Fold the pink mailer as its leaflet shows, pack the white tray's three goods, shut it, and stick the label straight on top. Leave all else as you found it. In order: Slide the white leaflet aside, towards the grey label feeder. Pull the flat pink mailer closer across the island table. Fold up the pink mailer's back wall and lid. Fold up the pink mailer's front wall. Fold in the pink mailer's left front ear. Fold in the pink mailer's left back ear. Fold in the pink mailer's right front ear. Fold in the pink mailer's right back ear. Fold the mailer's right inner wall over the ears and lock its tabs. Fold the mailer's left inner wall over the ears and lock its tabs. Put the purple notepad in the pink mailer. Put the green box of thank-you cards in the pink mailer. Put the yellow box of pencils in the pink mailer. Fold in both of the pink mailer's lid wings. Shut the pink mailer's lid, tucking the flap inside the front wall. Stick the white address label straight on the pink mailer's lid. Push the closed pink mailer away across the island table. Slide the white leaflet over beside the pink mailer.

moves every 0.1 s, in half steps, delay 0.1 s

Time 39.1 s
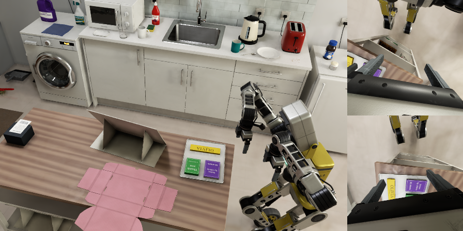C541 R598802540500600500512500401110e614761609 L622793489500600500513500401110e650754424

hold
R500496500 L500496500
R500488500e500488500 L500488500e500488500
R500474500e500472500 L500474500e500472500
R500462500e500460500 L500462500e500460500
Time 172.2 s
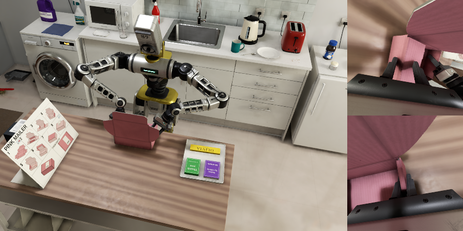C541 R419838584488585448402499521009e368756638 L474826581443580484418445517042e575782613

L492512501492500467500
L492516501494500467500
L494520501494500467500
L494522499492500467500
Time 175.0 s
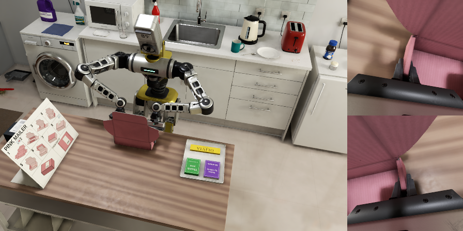C541 R419838584488585448402499522009e369756638 L475838576489584447402500519011e552783597

hold
L496542497
L497516496
L497492496494502501500
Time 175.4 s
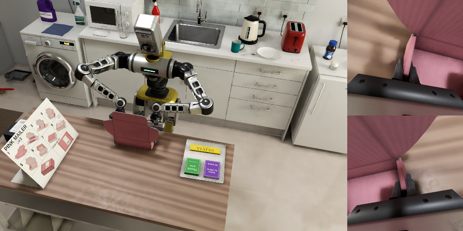C541 R419838584488585448402499522009e369756638 L475839576490586449402500520011e552783597

L497486496
L495488495492502503503
L494500497494502501497
L496506497
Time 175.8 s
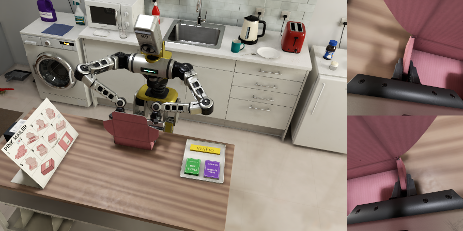C541 R419838584489585448402500521009e368756638 L475837576489585448402500520013e552782597

hold
L500508500500500500494
hold
hold
L498508502500500500497
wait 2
L498502498e498494498
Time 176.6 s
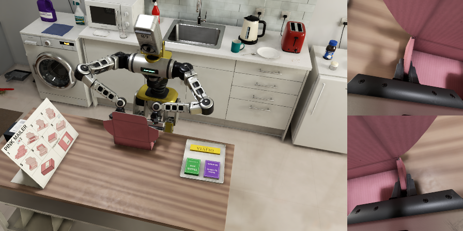C541 R419838584488585448402499522009e369756638 L475837575489584447402500521008e553783598

L499496494500500500503
L499494494
hold
hold
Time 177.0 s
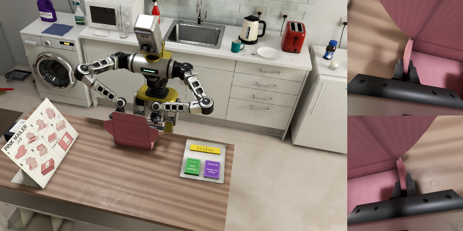C541 R419838584488585448402500521009e369756638 L475836575489584447402500521012e552781597

L502502498500500500497
hold
hold
hold
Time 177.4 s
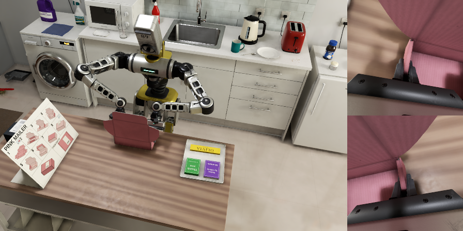C541 R419838584488585448402500521009e369756638 L475836575489584447402500521009e553781597

hold
L500510498
L502520498
L502528498
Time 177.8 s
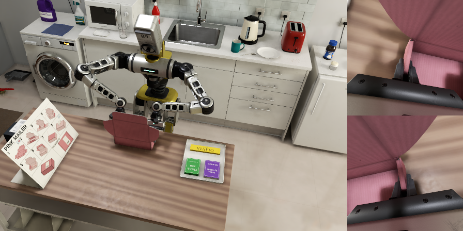C541 R419838584488585448402500521009e369756638 L475837575489583446402500521009e553781597

L504534499
L504540499
L504544499
L504540499
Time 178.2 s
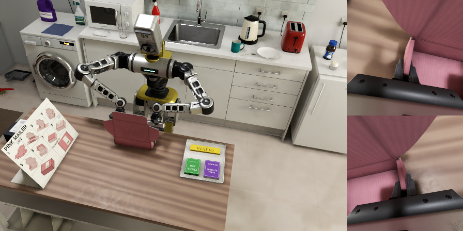C541 R419838584489584448402500521009e369756638 L475839575488584447402500521010e553783598

hold
hold
hold
R500504500 L503512496
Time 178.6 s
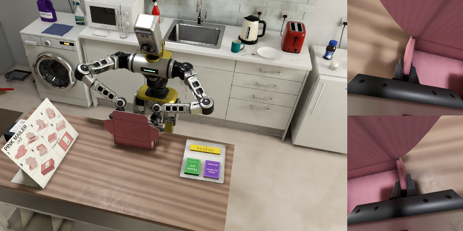C541 R419838584489584448402500521009e369756638 L475839575489585449402500521010e553783598

R500500500498500500497 L503494494494500501496
R500498500 L503490494
R500498500498500502497
R498502502
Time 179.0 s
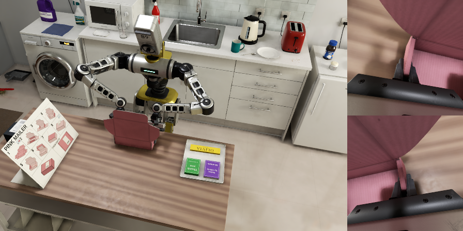C541 R420838584489583446402500521009e368756638 L476838575489585449402500521009e553782598

R498504502 L500496498496498501504
R496498499e502488500 L497490494
R493490495 L494484485496500501500
R484492480504502501500 L486488468498502502500e491490495
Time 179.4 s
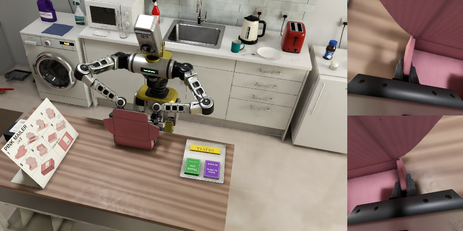C541 R419837583488583445402500521009e368756638 L475837574489585448402501521009e553782598

R476498465504504501500 L478494451498504502500e485490492
R471502456504506501500 L473498442498504502500e481494491
R472502454502506500500 L473498444498504502500e479496491
R473502458502506500500 L475498446498504502500e479496491
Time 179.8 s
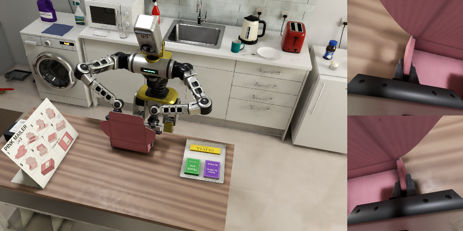C541 R415836575487583446403501525009e369755638 L471836564487585448403501525009e550780596

R475504462 L476500450498504502500e481500493
R483510476 L484506466e486502496
R491516489504502503500 L492512483
R496514499 L499510494
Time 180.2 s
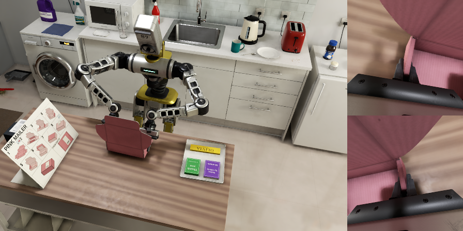C541 R411837569486583447404501527009e369756637 L467837556486585449404501527009e545780594

R498506502502500500519 L501502496497500504519
hold
hold
hold
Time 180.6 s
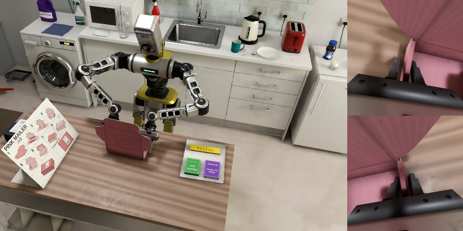C541 R411838569485584447404500527028e370756637 L467838555485584448404500527028e545780594

hold
hold
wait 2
R501456506 L503456506
R500412516500500500500 L510416513500500498506
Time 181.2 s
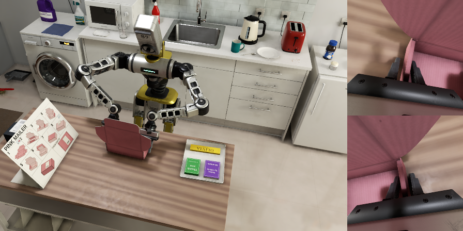C541 R411838569485584448404500527028e370756637 L467837556485584448404500527028e545781594

R493400523502500500500e479440538 L522412513500498498500
R480416530506500499505e476448543 L537440507504498499523
R461420539510500497500e464454560 L567456497508498499500
R447416552513498496503e454462577 L598460495510496497516
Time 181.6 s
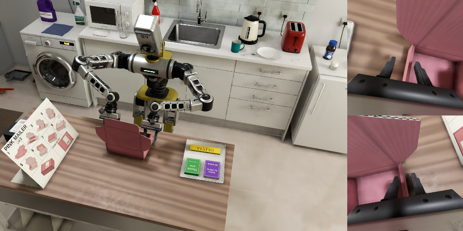C541 R408818574486586450404500527033e366746644 L473821558486585449404500526051e550774595

R442414559515498496500e453470585 L616462493510494497500
R444420555515498496500e462478578 L621466486510494497509
R465450534e478488547 L619480471510496497500
R486482512 L616492459510496497507
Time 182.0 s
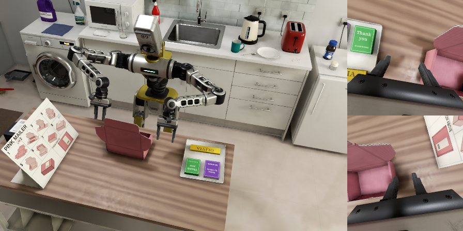C541 R396801586489590458403500526036e356739661 L497813555489589455403500523076e568769605

L618500447510496497500
L618504443508496497507
L617506441508496497500
L617504441508496499506
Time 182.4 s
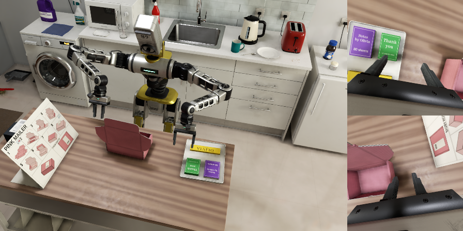C541 R396800587489590459403500526036e355739663 L523813544492592462402500520090e579768614

L617504441506496499500
L619506441506496497507e500494498
L617506441508498497500
L608504446506498497500
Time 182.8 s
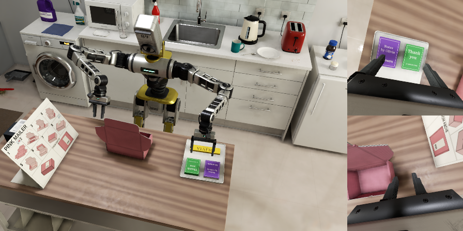C541 R396800587489590459403500526036e355739663 L548814531493594467402499517103e580768616

L567504466504498497500
L524500489
L500498498
hold
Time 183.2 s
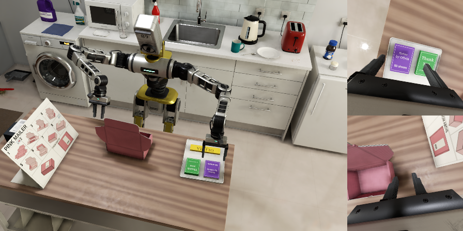C541 R396800587489591459403500526036e355738663 L560815526495595470401500516103e577768613

hold
hold
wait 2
R500498502
hold
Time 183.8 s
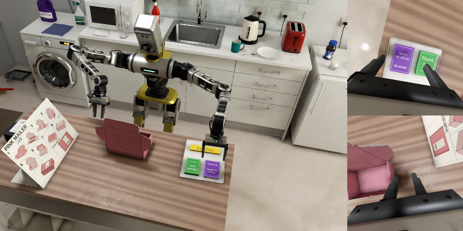C541 R396800587489591459403500526036e355738663 L560815526495595470401500516103e577768613

hold
hold
L502538498500500500495
L506578497
L508598499
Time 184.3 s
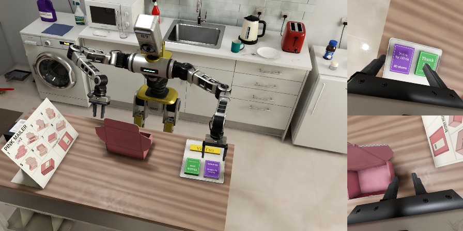C541 R396800587489590459403500526036e355738663 L560817525495595469401500516098e577769613

L504592499
L502574500
L502556500
L502534500
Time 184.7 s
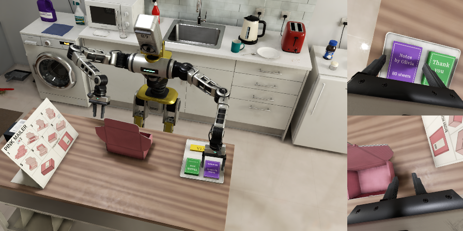C541 R396800587489591459403500526036e355738663 L561836525495595470401500517098e576775612

L500516500
hold
hold
L500500500500500500480
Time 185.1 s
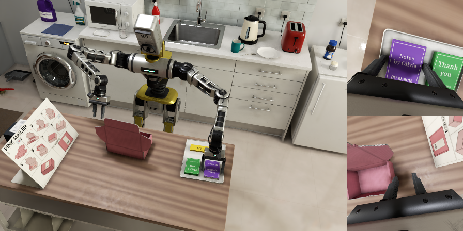C541 R396800587489591459403500526036e355738663 L561841525495595470401500516098e576776612

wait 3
L500500500500500500493
hold
hold
L498450500
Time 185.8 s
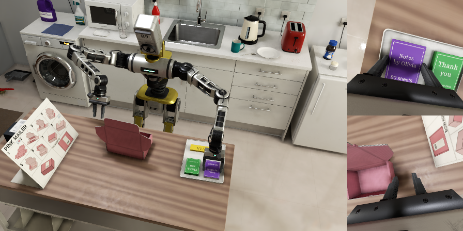C541 R396800587489591459403500526036e355738663 L561841525495595470401500516084e576776612

L494406501
L483406508
L467440518500502500500
L437464534500504500500
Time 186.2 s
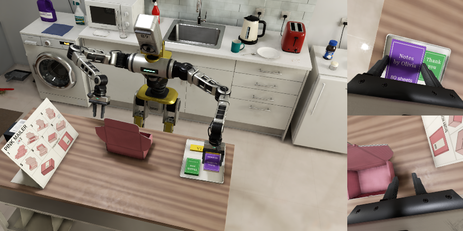C541 R396800587489590459403500526036e355738663 L558826526495595470401500517084e577772613

L407474548500506500500e513484512
L388478558500506502500
L379482563502506502500
L377484564502508500500
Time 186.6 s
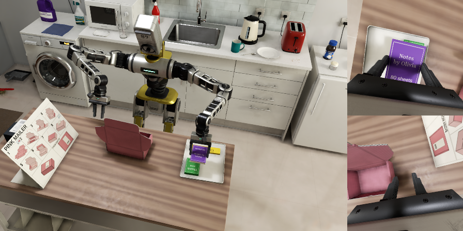C541 R396800587489591459403500526036e355739663 L538820537494595469402500520084e580769615

L375482564500508500500
L373482564500506500500
L371486560502506500500e455492456
L370490552e438490448
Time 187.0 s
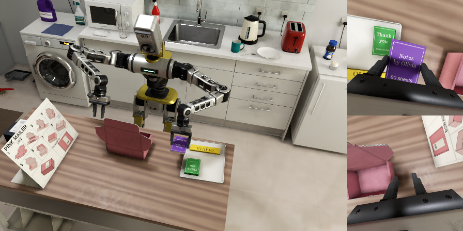C541 R396800587489591459403500526036e355739663 L511817551493595470403501525084e575769611

L367494543e423494443
L364498535500502502500e409496444
L363500528
L362500524
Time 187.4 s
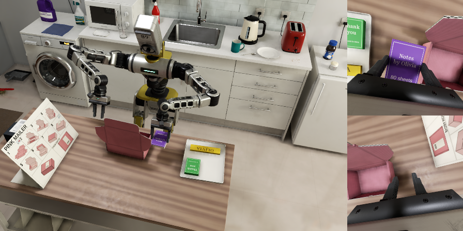C541 R396800587489591459403500526036e355739663 L483816559492595470404500527084e559767599

L364502524
L366504525
L374506524
L401516519
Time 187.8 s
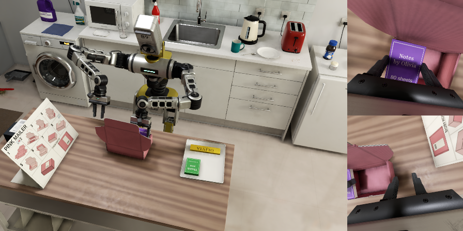C541 R396800587489591459403500526036e355739663 L454817564492595471404500527084e533767591

L432530513
L459556507
L475580503
L488594500
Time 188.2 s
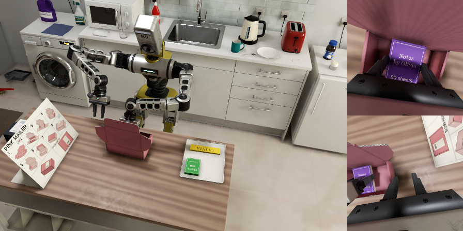C541 R396800587489590459403500526036e355739663 L440826567492595470404500527084e517771590

L498590500
L502558502
L500526500500500500513
L500506500
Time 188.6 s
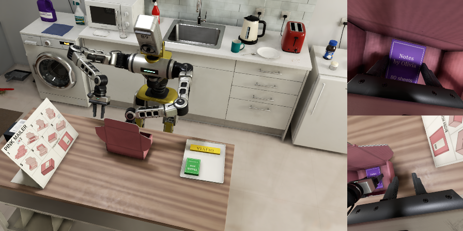C541 R396800587489591459403500526036e355739663 L439841567491595470404500527089e515780591

hold
hold
L500490500
L500448500
